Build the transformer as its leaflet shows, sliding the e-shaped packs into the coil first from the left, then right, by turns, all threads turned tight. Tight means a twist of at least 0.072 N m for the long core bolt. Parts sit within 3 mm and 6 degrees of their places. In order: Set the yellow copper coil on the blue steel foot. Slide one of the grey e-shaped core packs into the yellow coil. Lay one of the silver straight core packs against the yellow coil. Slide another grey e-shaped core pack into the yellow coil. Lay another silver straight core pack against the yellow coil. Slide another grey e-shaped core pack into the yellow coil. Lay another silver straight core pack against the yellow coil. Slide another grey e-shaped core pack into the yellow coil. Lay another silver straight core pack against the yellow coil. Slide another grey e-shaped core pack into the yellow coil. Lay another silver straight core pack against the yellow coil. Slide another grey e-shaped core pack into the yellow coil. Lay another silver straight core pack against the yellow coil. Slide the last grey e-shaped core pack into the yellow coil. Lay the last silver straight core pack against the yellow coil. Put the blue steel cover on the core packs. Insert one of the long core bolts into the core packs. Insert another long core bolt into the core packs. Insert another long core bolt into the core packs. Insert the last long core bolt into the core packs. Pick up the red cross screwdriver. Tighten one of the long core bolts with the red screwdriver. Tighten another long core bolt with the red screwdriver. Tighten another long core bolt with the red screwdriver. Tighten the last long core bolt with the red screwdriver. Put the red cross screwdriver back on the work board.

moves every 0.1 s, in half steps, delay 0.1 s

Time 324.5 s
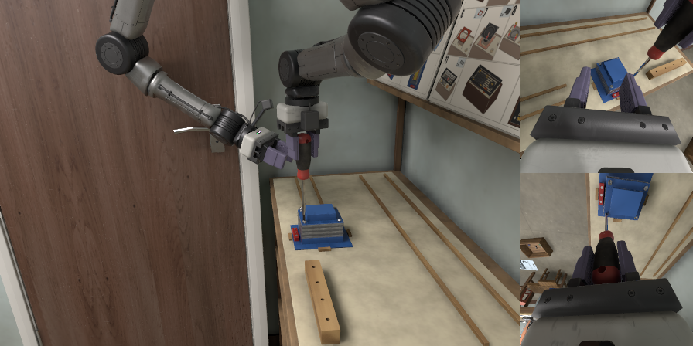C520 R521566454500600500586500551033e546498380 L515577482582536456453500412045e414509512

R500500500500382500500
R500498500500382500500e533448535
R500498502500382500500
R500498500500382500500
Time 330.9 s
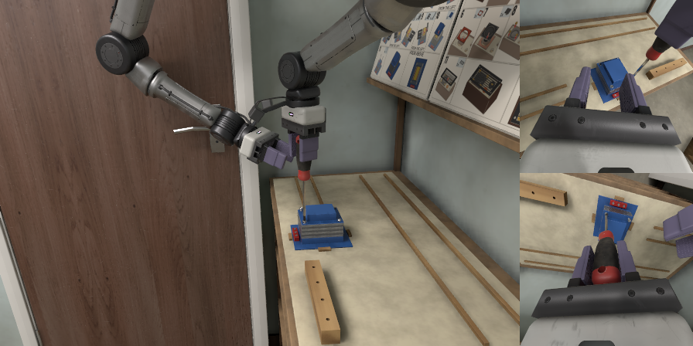C520 R521567454500600500477501597033e555483390 L515577482582536456453500412045e414509512

R500502500502622502500
R500502500502622502500e475550464
R500502500500622502500
R500502500500622502500
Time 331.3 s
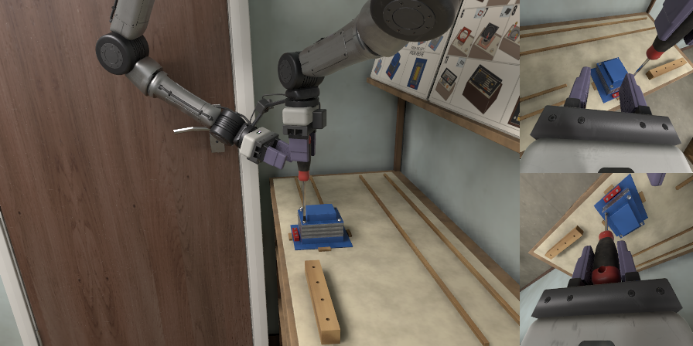C520 R521567454500600500560500580033e550493383 L515577482582536456453500412045e414509513

R500502500502622502500
R498502500502622500500
R500502500500622502500
R500502502500620502500e452544479
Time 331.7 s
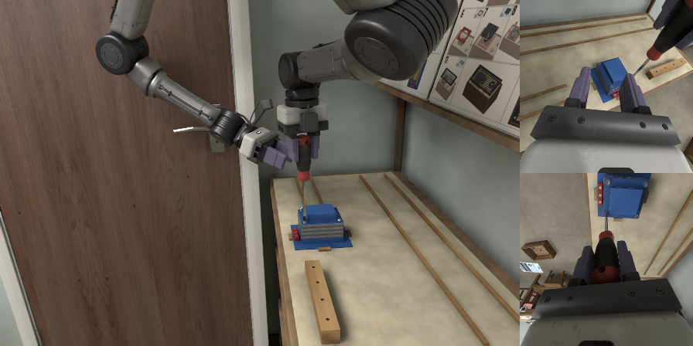C520 R521567454500600500600500504033e541504377 L515577482582536456453500412045e414509513

R500502500502620502500
R498502500502622500500
R498502500502622500500
R500502500502620502500e439540489
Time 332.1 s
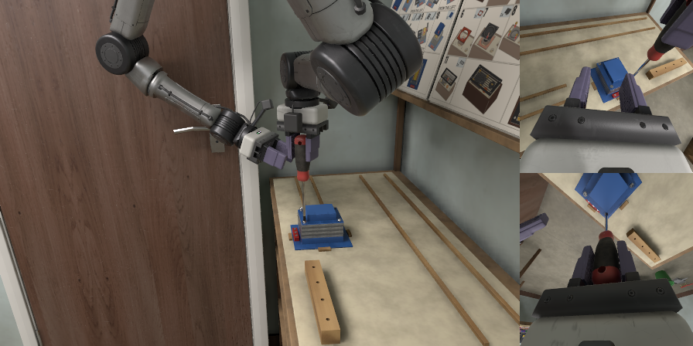C520 R521567454501600500567499426033e529514373 L515577482582536456453500412045e414509512

R500502500502620502500
R500502500502620502500
R498502502500622500500e429534502
R500502502500620502500
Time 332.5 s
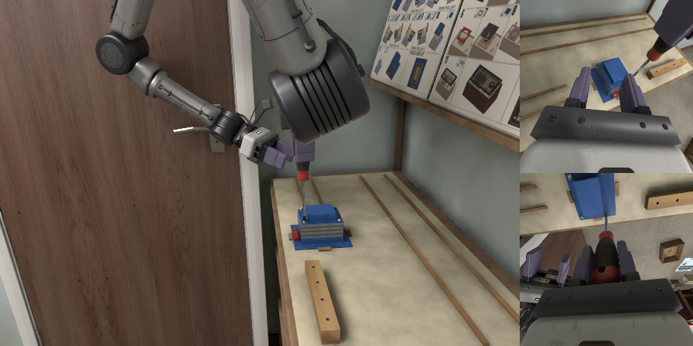C520 R521567454500600500486500401033e515521372 L515577482582536456453500412045e414509512

R500502502500620502500
R498502500502620500500e419522513
R498502500502614500500
R500502500502572502500
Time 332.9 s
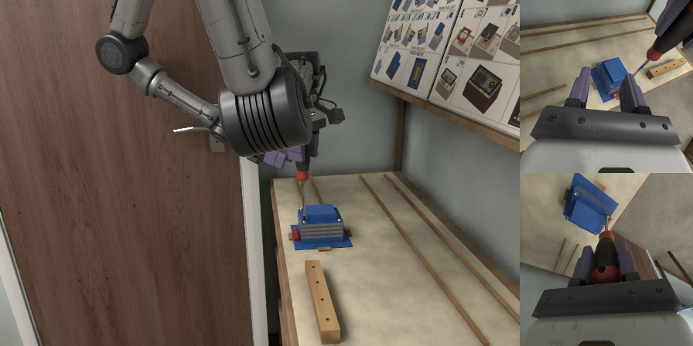C520 R521567454500600500416500446033e499526375 L515577482582536456453500412045e414509512

R500502502500528502500
hold
hold
R498498502500486500500
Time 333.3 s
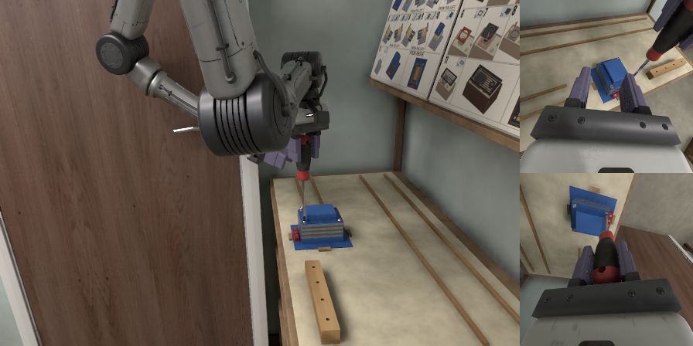C520 R521567454500600500410500457033e496526376 L515577482582536456453500412045e414509512

R498496502500468500500
R500494502500434500500e550490487
R500496502500402502500
R502498500500384502500
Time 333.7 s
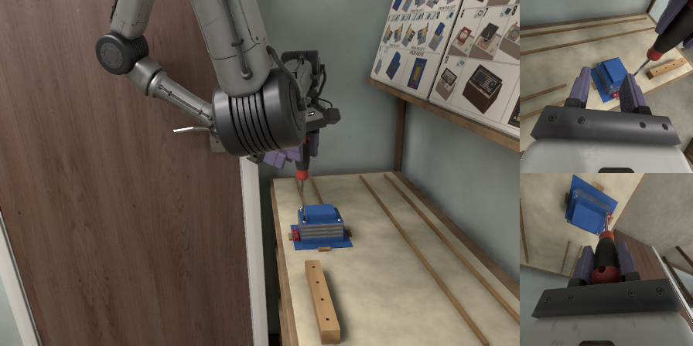C520 R521567454500600500436500423033e505524374 L515577482582536456453500412045e414509512

R500500500502380502500e581474485
R500498500502382500500
R500500498500382500500
R500500500500382500500e570462502
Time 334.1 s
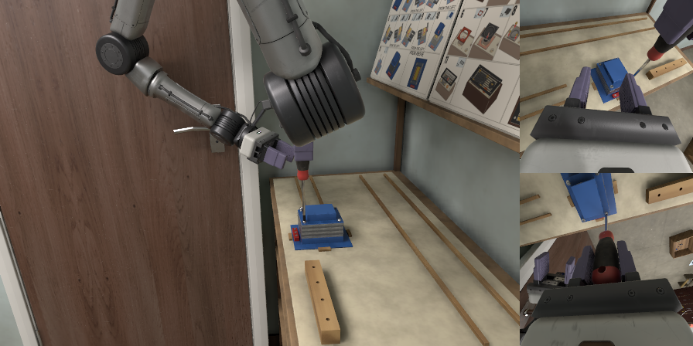C520 R521567454500600500518500402033e520519372 L515577482582536456453500412045e414509513

R502500500500382500500
R500498500500382500500
R500500502500382500500
R500498502500382500500e560454519
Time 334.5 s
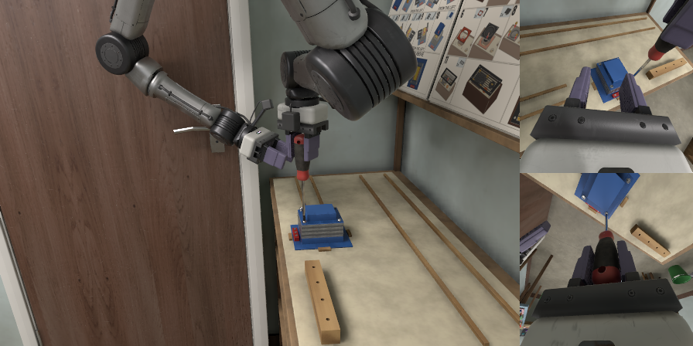C520 R521567454500600500586500449033e534510374 L515577482582536456453500412045e414509512

R500498500500382500500
R500498500500382500500
R500500500500382502500
R500500502500382500500
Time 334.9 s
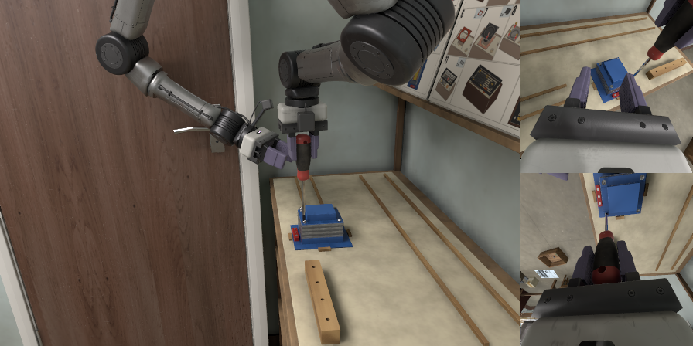C520 R521567454500600500595500531033e544500378 L515577482582536456453500412045e414509513

R500500500500382500500e540448532
R498498500500382500500
R500498500500382500500
R500498502500382500500
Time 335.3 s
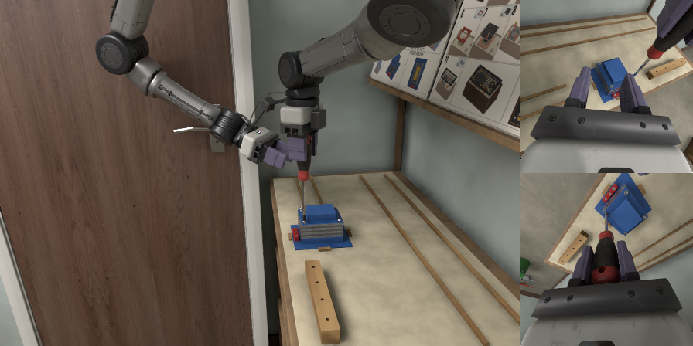C520 R521567454500600500538500592033e552490385 L515577482582536456453500412045e414509512

R500500502500382500500
R500500502500382500500
R500500500500390500500
R500502500502430500500
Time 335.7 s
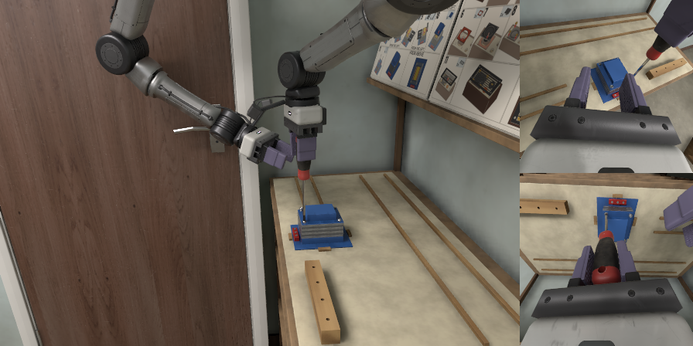C520 R521567454500600500457500590033e556481392 L515577482582536456453500412045e414509512

R498506500500482500500e497508495
R498506500500544500500e486540470
R498504500502592500500
R500502500502616502500
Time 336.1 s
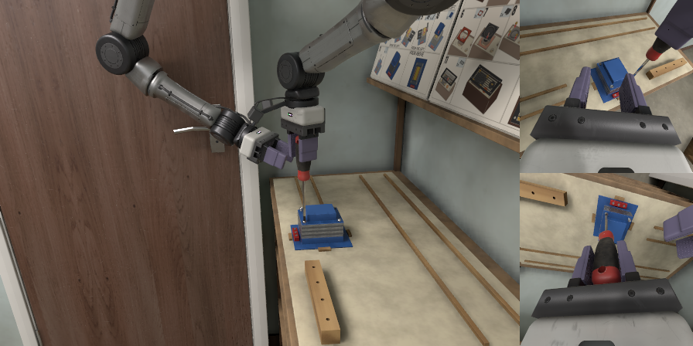C520 R521567454501600500477500597033e554486388 L515577482582536456453500412045e414509513

R502502500502624502500
R500502500502624502500
R500502500502622500500
R500502500502622502500
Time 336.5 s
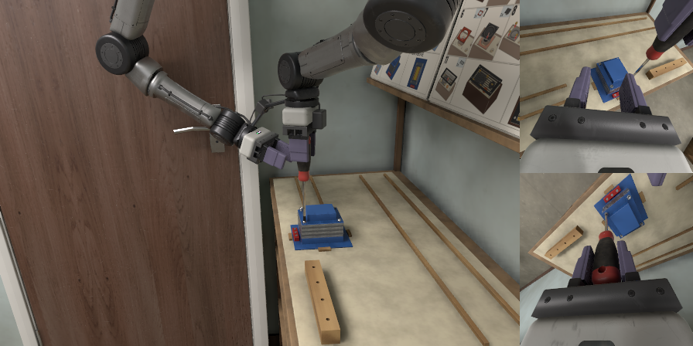C520 R521567454501600500560500580033e547497381 L515577482582536456453500412045e414509513

R500502502502622502500
R500502500502622502500e455546477
R500502500502622502500
R500502500502622502500
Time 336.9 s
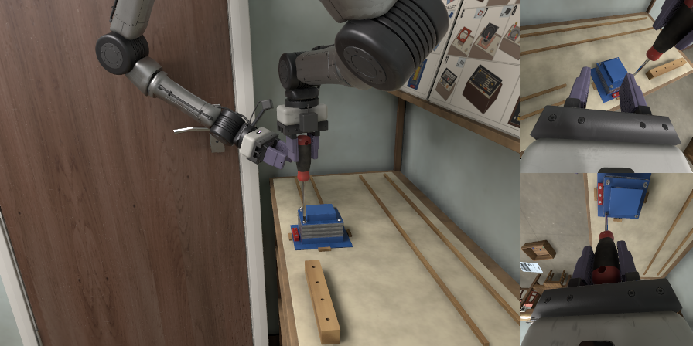C520 R521567454500600500600500504033e538507375 L515577482582536456453500412045e414509512

R500502502500620502500
R500502502500618502500
R500502500502616500500e449534491
R498502500502618500500e453530491
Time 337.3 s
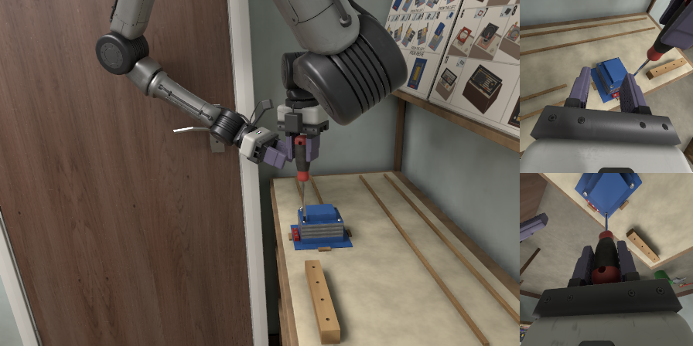C520 R521567454500600500569499427033e526515373 L515577482582536456453500412045e414509512

R500502500502620500500
R500502500502620500500
R500502500502620500500e427530504
R500502502502620502500
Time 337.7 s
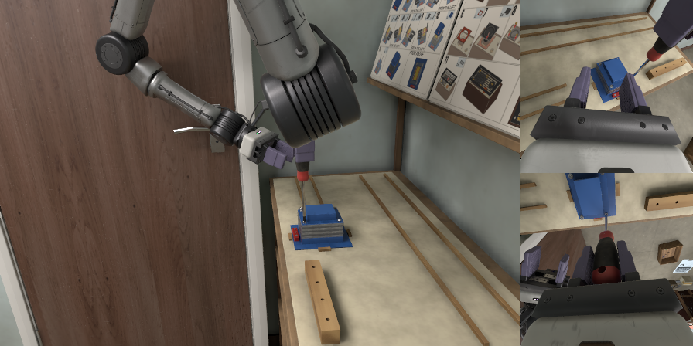C520 R521567454500600500489500401033e512522373 L515577482582536456453500412045e414509513

R500502502500620502500
R498502502500622500500e421520519
R498502500502616500500
R500502500502576502500
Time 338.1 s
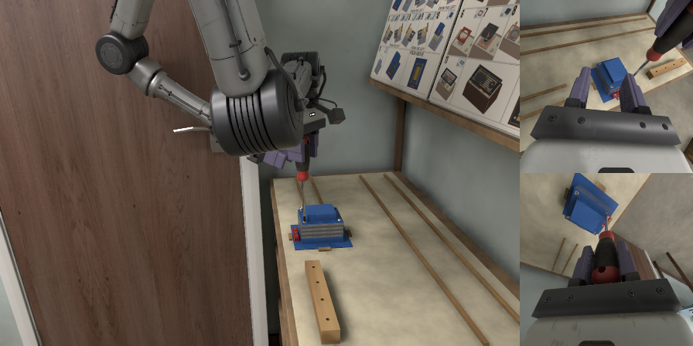C520 R521567454500600500417500444033e496526376 L515577482582536456453500412045e414509512

R500502500502532502500
hold
hold
R498498502500486500500
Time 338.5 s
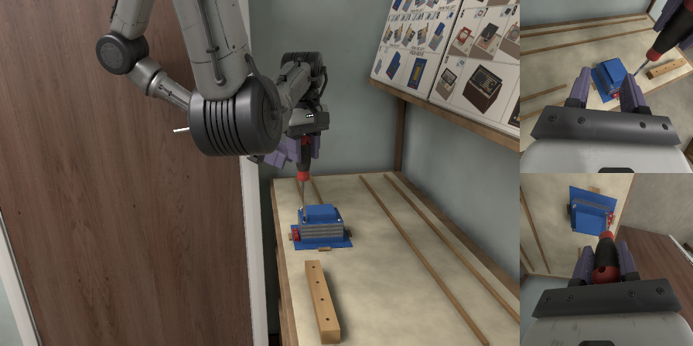C520 R521567454500600500410500457033e493527377 L515577482582536456453500412045e414509512

R498496502500468500500
R500496502500434500500e550492487
R500496502500402502500
R500498500500384502500
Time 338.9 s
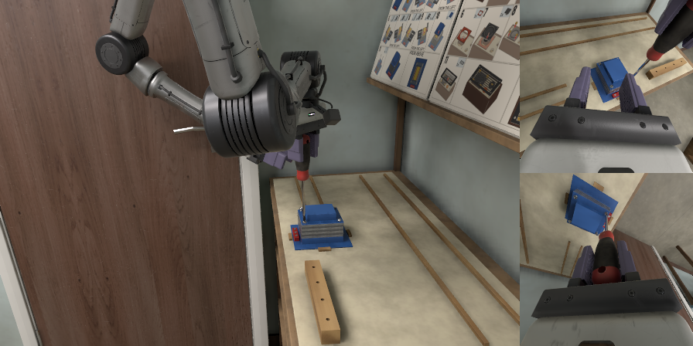C520 R521567454500600500436500423033e502525375 L515577482582536456453500412045e414509512

R500498500500380500500e581476485
R500500500500382500500
R502500500500382500500
R500500500502382502500e573466498
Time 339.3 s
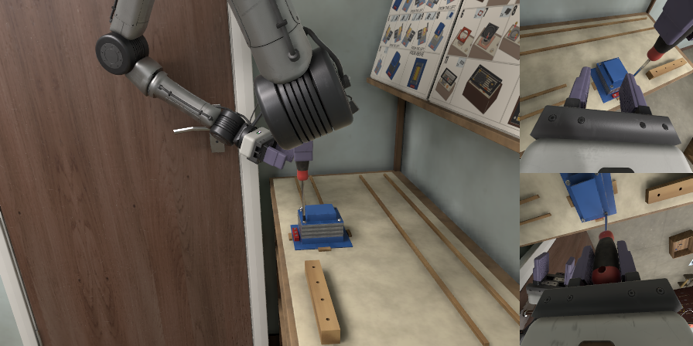C520 R521567454500600500517500402033e518520372 L515577482582536456453500412045e414509512

R500498500502382500500
R500498500500382500500
R500500502500382500500
R502500502500382500500e562454517
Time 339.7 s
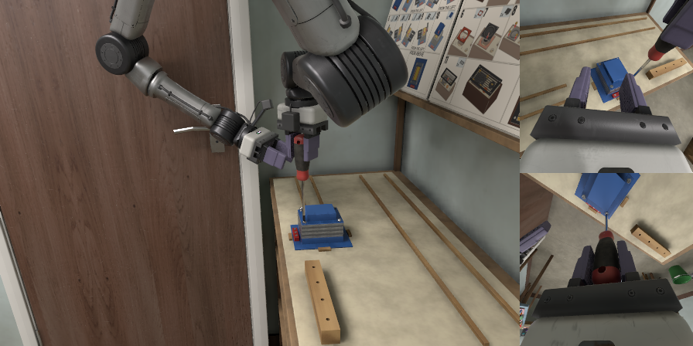C520 R521567454500600500586500449033e531512373 L515577482582536456453500412045e414509512

R500500500500382500500
R500500500500382500500
R500498502500382500500
R498498502500382500500
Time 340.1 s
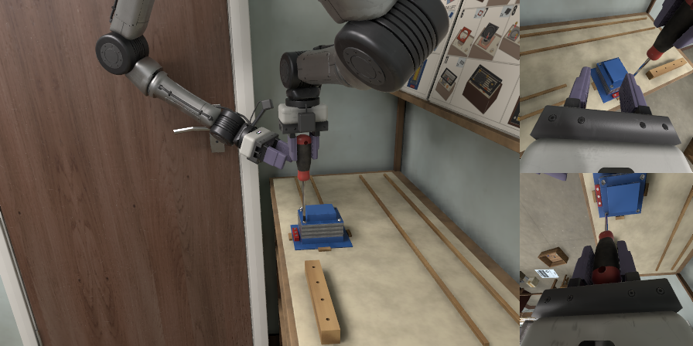C520 R521567454500600500595500531033e542502377 L515577482582536456453500412045e414509512

R498498500500382500500e544448529
R500500500500382500500
R500500500500382500500
R500498500500382500500
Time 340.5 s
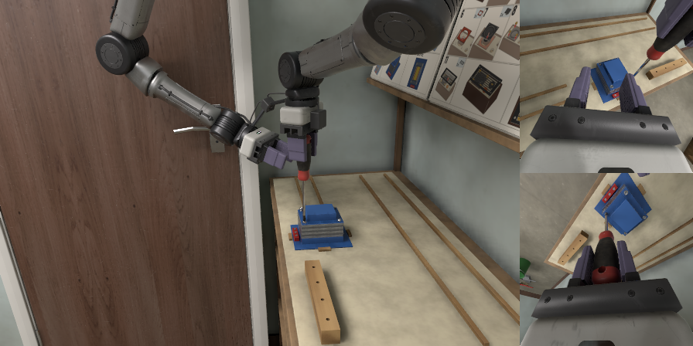C520 R521567454500600500539500592033e551492384 L515577482582536456453500412045e414509512

R498498500500382500500
R500498500500382500500
R500500502500390500500
R500504502500430500500
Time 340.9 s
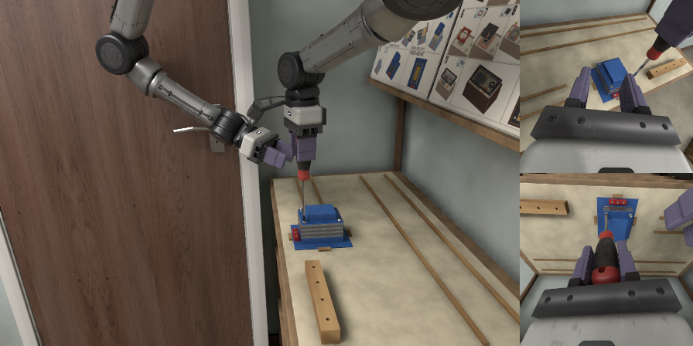C520 R521567454500600500457500590033e555482391 L515577482582536456453500412045e414509512

R500506500500480502500
R498506500502542500500
R498502500502588500500e488534474
R498502500500612502500
